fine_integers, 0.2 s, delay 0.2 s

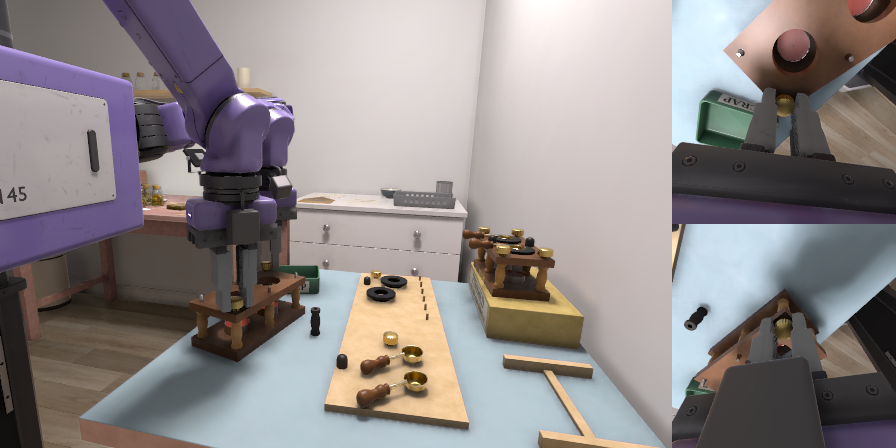R 360 -5 81, 0 0 -100, -75 -66 0, 18. L 351 146 81, 0 0 -100, -93 -37 0, 19. Base. Camera 535 -414 263, -12 97 -20, 99 13 2
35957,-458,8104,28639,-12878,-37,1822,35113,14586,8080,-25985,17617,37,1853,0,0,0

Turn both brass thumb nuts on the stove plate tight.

35995,-446,8093,28688,-12759,-24,3321,35166,14599,8067,-25992,17610,43,3353,2,0,1
